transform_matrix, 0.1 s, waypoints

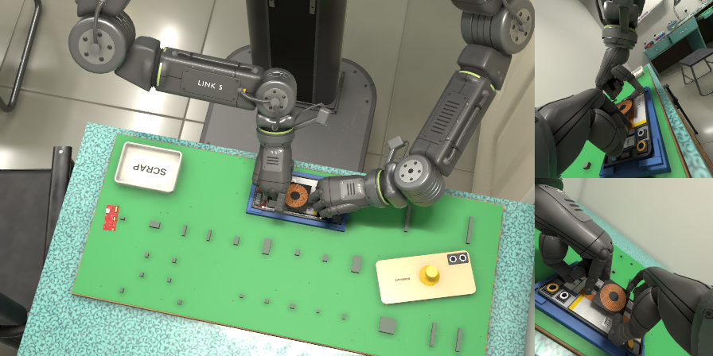R 416 91 43, 12 15 -98, 99 1 12, 28, tips 13 13 91, 13 68 92, 5 38 53, -9 35 47, -18 35 43. L 407 150 37, 2 -39 -92, -29 88 -38, 0, tips 17 -37 67, 14 -43 105, 5 -36 63, -8 -34 55, -19 -33 50. Base. Camera 871 203 1462, -32 -10 -94, -22 98 -3
right matrix: -0.029 0.993 0.115 0.416 0.989 0.012 0.148 0.091 0.146 0.118 -0.982 0.043; gripper: 0.028; thumb: 0.013 0.013 0.091; index: 0.013 0.068 0.092; middle: 0.005 0.038 0.053; ring: -0.009 0.035 0.047; little: -0.018 0.035 0.043
left matrix: -0.956 -0.292 0.021 0.407 -0.276 0.878 -0.390 0.150 0.095 -0.378 -0.921 0.037; gripper: 0.000; thumb: 0.017 -0.037 0.067; index: 0.014 -0.043 0.105; middle: 0.005 -0.036 0.063; ring: -0.008 -0.034 0.055; little: -0.019 -0.033 0.050
base: 0.000 0.000 0.000

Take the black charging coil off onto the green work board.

right matrix: -0.026 0.995 0.095 0.496 0.988 0.011 0.155 0.098 0.154 0.098 -0.983 0.053; gripper: 0.013; thumb: 0.013 0.015 0.090; index: 0.013 0.062 0.090; ring: -0.008 0.035 0.048; little: -0.018 0.034 0.043
left matrix: -0.954 -0.300 0.022 0.407 -0.285 0.877 -0.386 0.150 0.096 -0.375 -0.922 0.042; thumb: 0.019 -0.038 0.068; index: 0.012 -0.052 0.106; little: -0.019 -0.032 0.051
